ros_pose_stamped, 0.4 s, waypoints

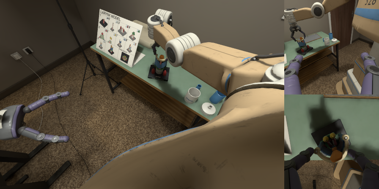R 527 -462 173, 4 -15 -99, -95 -30 1, 74, tips 0 -47 146, 0 43 147. L 315 91 341, -24 -93 -28, -96 26 -4, 126, tips 0 75 146, 0 -74 147. Base. Camera 77 -37 667, 45 -28 -84, -53 -85 0
right_pose: {position: {x: 0.5274, y: -0.4616, z: 0.1727}, orientation: {x: 0.803, y: -0.591, z: 0.059, w: 0.049}}
right_gripper: {position: 0.0742}
right_thumb: {thumb_x: 0.0000, thumb_y: -0.0475, thumb_z: 0.1460}
right_index: {index_x: 0.0000, index_y: 0.0433, index_z: 0.1468}
left_pose: {position: {x: 0.3152, y: 0.0906, z: 0.3408}, orientation: {x: 0.476, y: -0.642, z: 0.379, w: 0.467}}
left_gripper: {position: 0.1261}
left_thumb: {thumb_x: 0.0000, thumb_y: 0.0746, thumb_z: 0.1460}
left_index: {index_x: 0.0000, index_y: -0.0741, index_z: 0.1465}
base: {forward: 0.0000, left: 0.0000, turn_left: 0.000}

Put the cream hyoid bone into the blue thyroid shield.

right_pose: {position: {x: 0.5297, y: -0.4468, z: 0.2106}, orientation: {x: 0.802, y: -0.590, z: 0.079, w: 0.060}}
right_gripper: {position: 0.1054}
right_thumb: {thumb_x: 0.0000, thumb_y: -0.0608, thumb_z: 0.1460}
right_index: {index_x: 0.0000, index_y: 0.0602, index_z: 0.1467}
left_pose: {position: {x: 0.3149, y: 0.0901, z: 0.3410}, orientation: {x: 0.475, y: -0.642, z: 0.379, w: 0.467}}
